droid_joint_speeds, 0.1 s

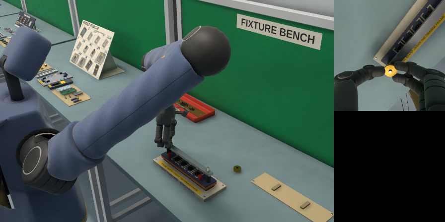R joints 134 29 -118 132 -61 25 -32, 545 -81 93, 0 0 -100, -74 -67 0, 17, tips 0 -21 158, 15 20 159, -15 18 159. Torso joints 466. Base. Camera -38 -1177 927, 41 77 -49, 87 -50 -5

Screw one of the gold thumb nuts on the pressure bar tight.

[-0.08, 0.02, 0.11, 0.01, -0.13, -0.02, 1.83, 0.98, 0.000, 0.000, 0.000, 0.000, 0.000, 0.000, 0.000, 0.000, 0.000, 0.002, 0.000, 0.000, 0.00]
